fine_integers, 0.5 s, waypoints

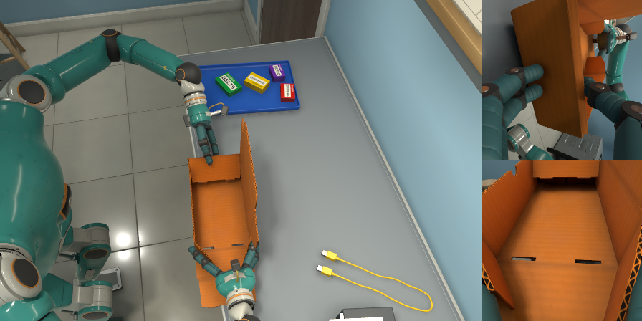R 530 -170 27, -1 97 -25, 100 1 2, 126, tips 0 -85 141, 12 72 148, -12 68 145. L 532 54 73, 8 -88 -47, -23 -48 85, 37, tips 0 26 147, 12 -27 148, -12 -28 147. Base. Camera 466 -568 991, 13 54 -83, 98 -21 1
52987,-16975,2718,-13801,-14111,-10843,12610,0,-8452,14112,1152,7160,14762,-1151,6754,14485,53196,5385,7251,20632,-1872,2256,3680,0,2627,14713,1151,-2700,14795,-1152,-2826,14743,0,0,0

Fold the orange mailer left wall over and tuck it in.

52811,-16745,2512,-13725,-14156,-10686,12146,0,-6738,14819,1152,6255,15062,-1151,4454,14784,53438,5260,4468,19841,-1933,2194,2031,0,1338,14325,1151,-1474,14495,-1152,-1698,14543,1,-17,-6
